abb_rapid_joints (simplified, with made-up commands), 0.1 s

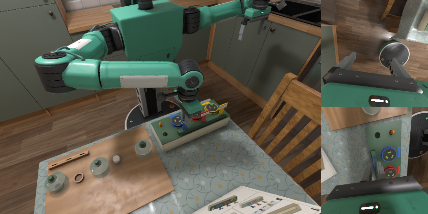R joints 103 27 -101 99 -79 83 -18, 570 -68 148, 0 0 -100, -100 2 0, 16. L joints 95 91 -62 129 112 -115 42, 338 442 285, 0 1 -100, 0 -100 -1, 110. Torso joints 519. Camera 913 -303 635, -66 26 -71, 42 91 -6
T_ROB_R: MoveAbsJ [102.8,26.6,-100.7,99.1,-79.3,83.3,-17.9], v10, fine, tool0;
T_ROB_R: g_MoveTo 15.7;
T_ROB_L: MoveAbsJ [95.5,91.3,-62.1,129.0,111.8,-115.4,42.5], v10, fine, tool0;
T_ROB_L: g_MoveTo 110.0;
Set_torso [519.0];

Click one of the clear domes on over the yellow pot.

! wait
